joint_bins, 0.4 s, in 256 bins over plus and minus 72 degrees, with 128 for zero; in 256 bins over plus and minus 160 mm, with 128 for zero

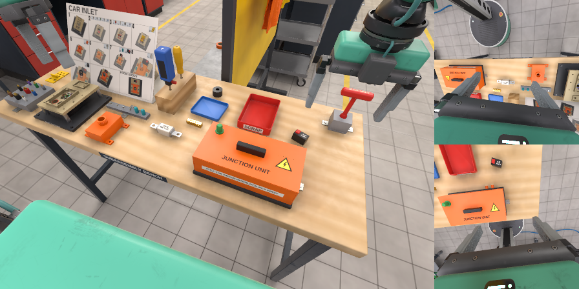R joints 112 33 -89 109 -68 96 -103, 491 -99 290, 0 0 -100, 0 -100 0, 110. L joints 6 110 12 108 130 -100 6, 401 461 332, -10 -23 -97, 29 92 -25, 110. Torso joints 660. Base. Camera 127 26 546, 60 21 -77, 32 -95 0

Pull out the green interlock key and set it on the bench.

128 128 128 128 128 128 128 255 150 110 106 132 128 124 108 255 128 128 128 128
